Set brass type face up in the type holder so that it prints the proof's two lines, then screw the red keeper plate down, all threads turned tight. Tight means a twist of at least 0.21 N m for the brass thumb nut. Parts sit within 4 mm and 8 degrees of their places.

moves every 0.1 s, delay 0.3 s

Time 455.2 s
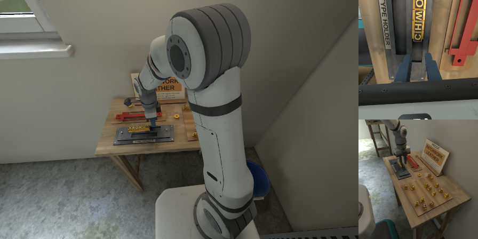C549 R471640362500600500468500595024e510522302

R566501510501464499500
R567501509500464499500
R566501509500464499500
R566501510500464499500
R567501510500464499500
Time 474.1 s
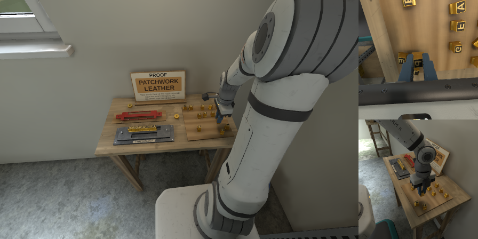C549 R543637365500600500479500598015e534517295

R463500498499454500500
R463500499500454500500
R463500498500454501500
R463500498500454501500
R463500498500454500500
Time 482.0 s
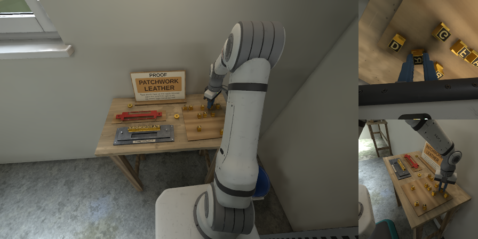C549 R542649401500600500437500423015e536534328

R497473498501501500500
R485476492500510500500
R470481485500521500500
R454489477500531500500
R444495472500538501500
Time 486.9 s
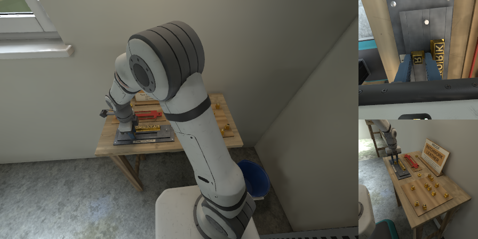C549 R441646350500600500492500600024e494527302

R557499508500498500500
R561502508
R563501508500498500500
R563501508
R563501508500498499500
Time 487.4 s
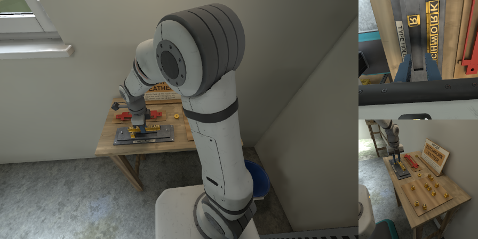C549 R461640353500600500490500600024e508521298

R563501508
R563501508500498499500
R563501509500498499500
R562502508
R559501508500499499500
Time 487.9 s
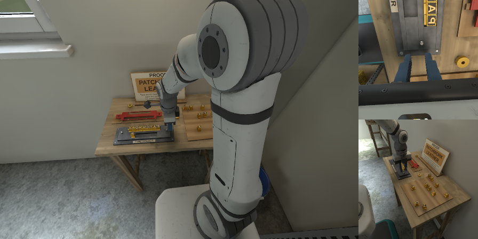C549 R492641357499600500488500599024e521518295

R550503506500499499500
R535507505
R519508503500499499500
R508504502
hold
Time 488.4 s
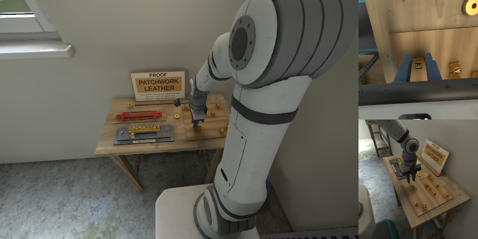C549 R520642360499600500485500599024e528518296

hold
hold
R501505499
R502510499
R502515499
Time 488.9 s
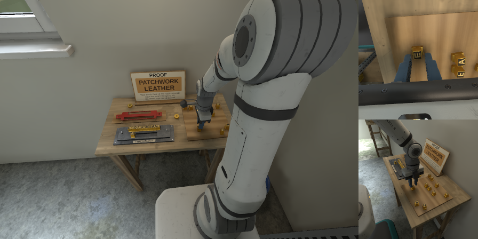C549 R523643361500600500485500599024e529518297

R501515500
hold
R500504500
hold
hold
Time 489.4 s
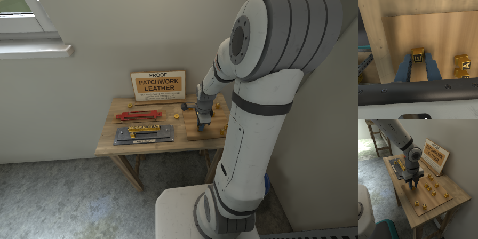C549 R524649361500600500485500599024e529519301

hold
R500499499500500500476
hold
hold
hold
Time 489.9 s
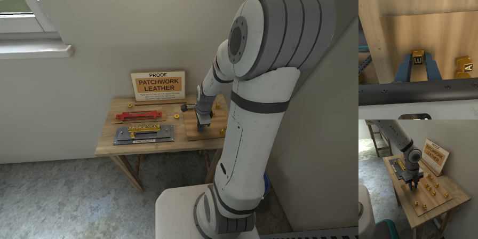C549 R524649361500600500485500599021e529519301

hold
hold
R500496500
R500488500
R500481500
R500476500
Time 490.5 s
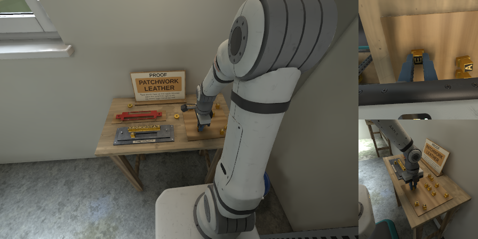C549 R524649361500600500485500599015e529519301

R493476500
R480477498
R463484495500501500500
R448492493500502500500
R439498492
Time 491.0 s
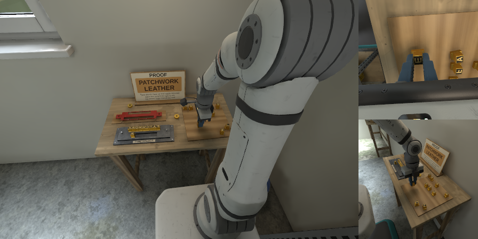C549 R519637360500600500485500599015e528517293

R435501492500502501500
R435501491500502501500
R435501491500502501500
R435500492500502501500
R435501492
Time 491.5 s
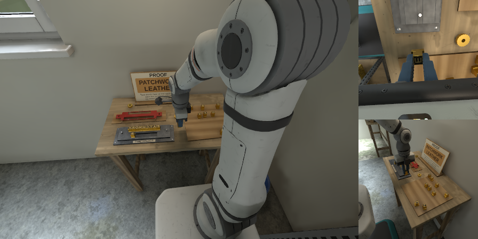C549 R489637356501600500488500599015e521517292

R435501492499502501500
R436501492499502501500
R443505493500502501500
R455512494
R470519496
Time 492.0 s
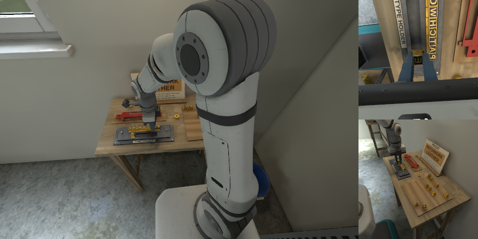C549 R461637352501600500491500600015e507521297

R484522499
R494519500
hold
hold
hold
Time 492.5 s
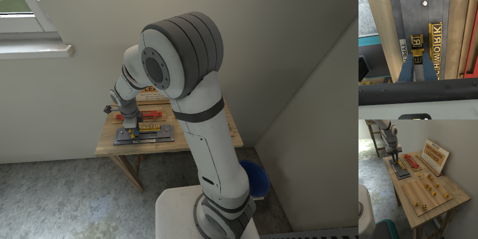C549 R447645351500600500492500600015e497526301

hold
R499501500
R498502499
R498504499
R499505500
R498508500
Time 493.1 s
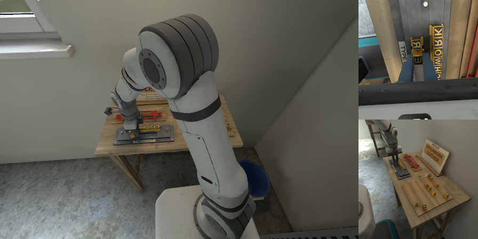C549 R446646350500600500492500600015e497526302

R497509500
hold
R499502500
hold
hold
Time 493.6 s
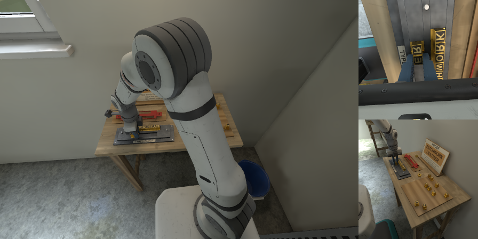C549 R446650350500600500492500600015e494527303

R499500500500500500510
R499500500500500500507
hold
hold
R500494500
R500485500
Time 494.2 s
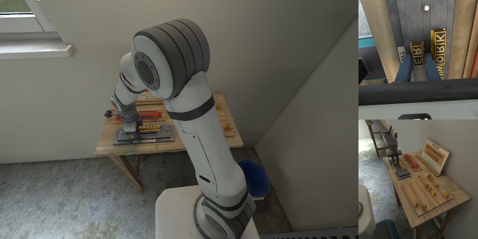C549 R445650351500600500492500600022e494528304

R506478503500496500500
R516475510500489500500
R529480520500480500500
R541490528500471500500
R549499533500465500500
R553502535500462499500
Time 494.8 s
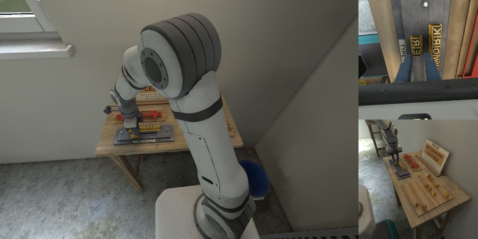C549 R451640354500600500478500598022e501524301

R554501535500461499500
R553501535500461499500
R553502536501461499500
R553502536501461499500
R554501536501461499500
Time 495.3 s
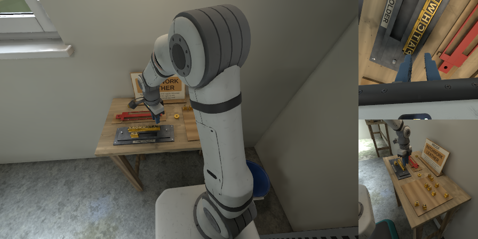C549 R476640371500600499425500566022e511524307

R553501535500461499500
R552501534500461499500
R550502533500463499500
R542503528501469499500
R530507520500478499500
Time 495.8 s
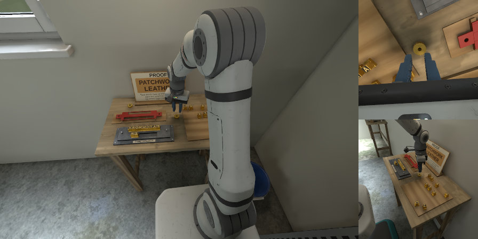C549 R500641387500600500401500511022e520527317

R516507511500487499500
hold
hold
hold
R500500500
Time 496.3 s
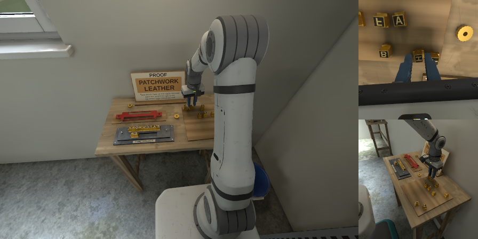C549 R516643398500600500404500471022e525530323

R500501500500500500497
R498504501
R496509501500499500500
R496514501
R498516500
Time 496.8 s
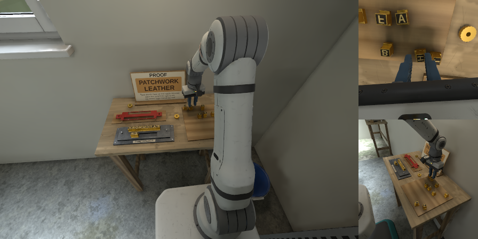C549 R515644398500600500404500471020e524531324

R500511500
hold
hold
hold
hold
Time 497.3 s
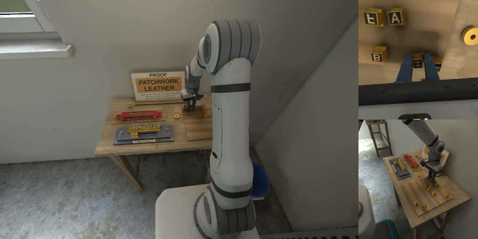C549 R514650398500600500405500470019e524533327

R500500500500500500481
hold
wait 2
R500498500
R500492500
R500484500
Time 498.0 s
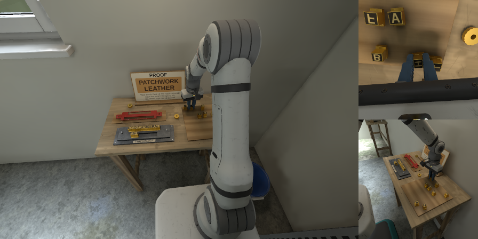C549 R514650398500600500405500470015e524533327

R500477500
R498475498500499500500
R489476491500493500500
R476480482500485500500
R462488472500477500500
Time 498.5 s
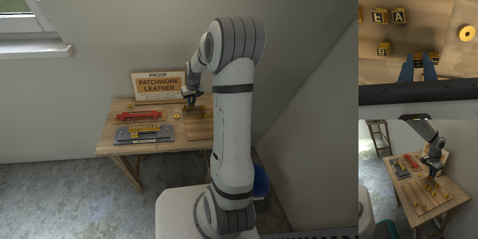C549 R514642398500600500405500470015e524530323

R453495465500472500500
R449500461499469500500
R447500460499468500500
R447500461500467501500
R447500460500467501500
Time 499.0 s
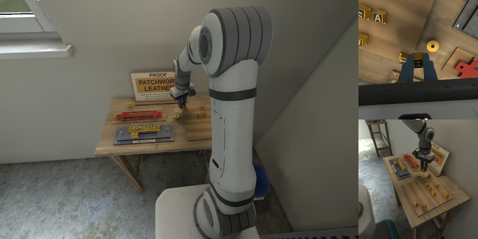C549 R496637384501600500423501436015e518524312

R448500460500468501500
R447500461499468500500
R448500461499468500500
R450501463500469500500
R458507469500475501500
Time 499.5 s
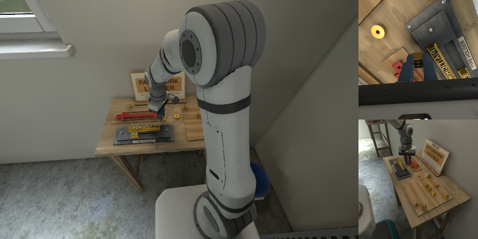C549 R470637365500600500469500405015e510522302

R467515478500482501500
R480521489499491501500
R490522496
R497514499500499500500
hold
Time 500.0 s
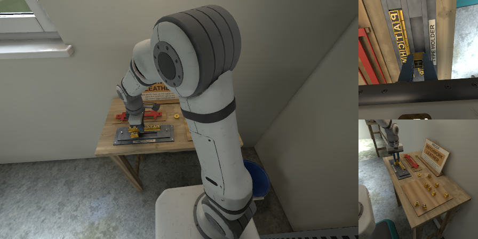C549 R451642351500600500507500400015e501524300

hold
hold
hold
R499501500
R498503500
R498505500
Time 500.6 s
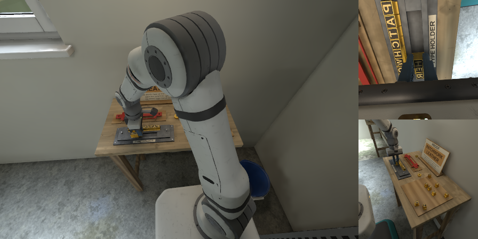C549 R451646351500600500508500400015e499525301

R499506500
R499508500
R498509500
R498506500
hold
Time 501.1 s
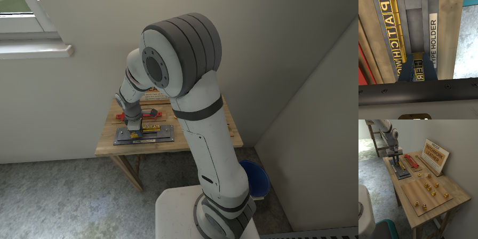C549 R450649351500600500508500400015e497526303

hold
R499500500500500500510
R499500500500500500509
hold
hold
R500498500
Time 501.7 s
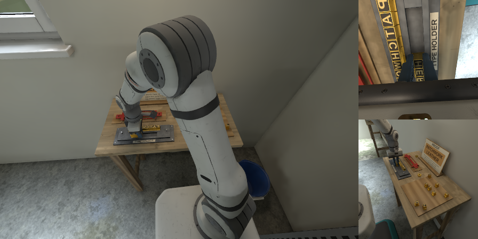C549 R449650351500600500508500400022e496527303

R500490500
R502480501500502500500
R511475508500508501500
R522477518500516501500
R535486529500526500500
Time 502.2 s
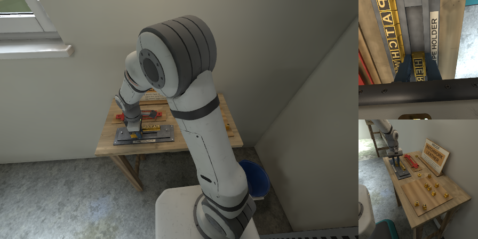C549 R449648351500600500508500400024e498525302

R544495536500533500500
R549501540500537500500
R550502542500539500500
R550502542500539499500
R551502541500539499500
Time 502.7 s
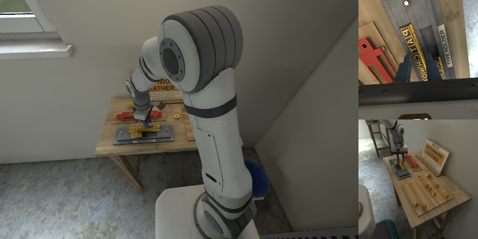C549 R464640363499600500469500405024e507524305

R551501541500538500500
R551501541500538500500
R549502540500537500500
R545502537500534499500
R534505528501526499500
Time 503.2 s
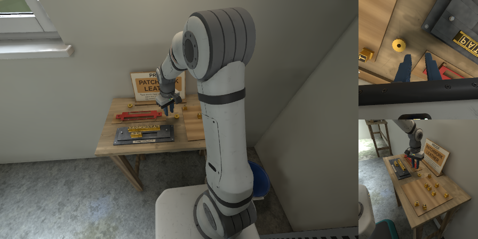C549 R489641384499600500417499445024e515527316

R522507518501517499500
R510506508501508500500
hold
R500500500500500500500
hold
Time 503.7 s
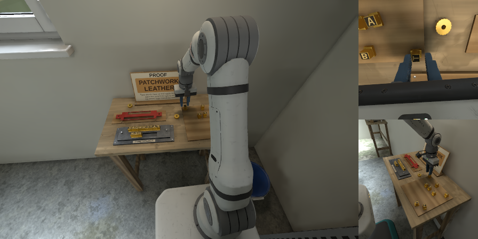C549 R506644398500600500401500488024e521531324

hold
R499505500
R498511500
R499515500
R500514499
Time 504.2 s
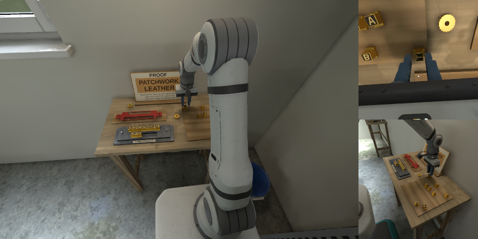C549 R506644398500600500401500488024e521531324

R500509499
hold
hold
hold
R500499500500500500476
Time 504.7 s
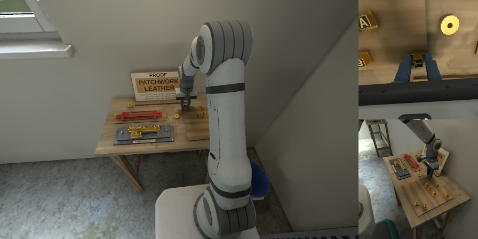C549 R506650398500600500401500488024e520533327

hold
hold
hold
hold
hold
R500496500
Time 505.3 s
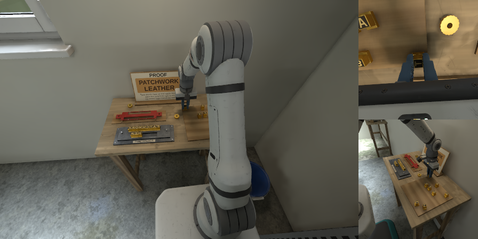C549 R506649398500600500401500488015e520533327

R500489500
R500480500
R500475500
R494474494500494500500
R483477484500485500500
R470484471500474500500
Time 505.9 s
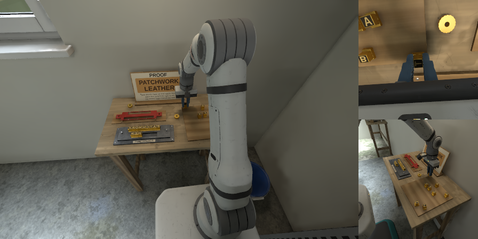C549 R506642398500600500401500488015e520531324

R459493462500465500500
R453499456500459500500
R451500454500456500500
R451500453500456500500
R451500453499457500500
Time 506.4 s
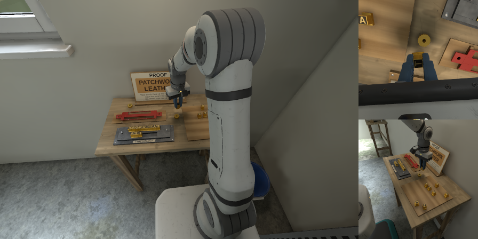C549 R488637382500600500421500439015e516525312

R450501454499457500500
R451501455500457500500
R455504459500461500500
R464510467499470500500
R475518479499480501500
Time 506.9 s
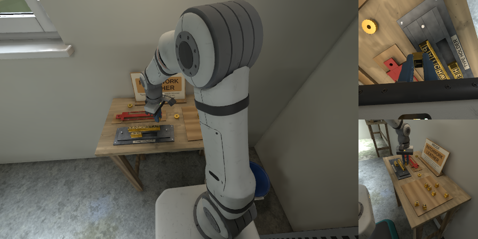C549 R467637361501600500477501403015e509522300

R485523491
R493519497
R498510500500500500500
hold
hold
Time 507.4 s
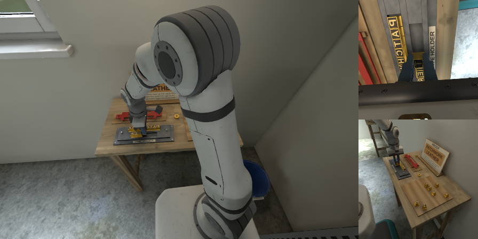C549 R455646351500600500508500400015e502524301

hold
R499500500
R498501499
R498504499
R499506500
R498508500
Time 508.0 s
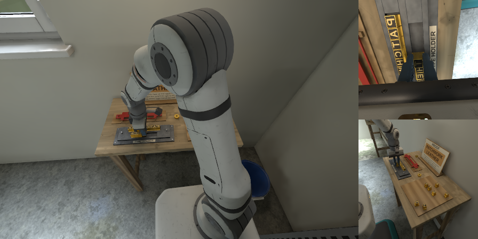C549 R455646351500600500508500400015e501524301

R497508500
R498506499
R499502500
hold
hold
